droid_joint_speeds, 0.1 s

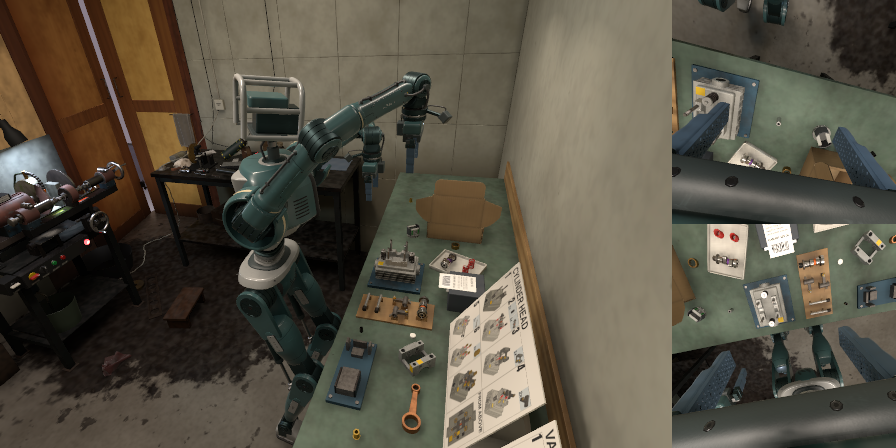R joints 140 -3 -117 50 145 -104 47, 459 9 476, 0 0 -100, 0 -100 0, 110. L joints 114 64 -89 135 113 -98 72, 299 221 270, 1 -1 -100, 0 100 -1, 110. Torso joints 450. Base. Camera 552 -1034 882, -26 82 -51, 96 27 -6

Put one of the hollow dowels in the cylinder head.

[-0.01, -0.02, 0.00, -0.03, 0.00, -0.01, 0.00, 0.00, -0.11, 0.19, -0.05, -0.08, -0.18, -0.03, -0.28, 0.36, 0.000, 0.000, 0.000, 0.00]
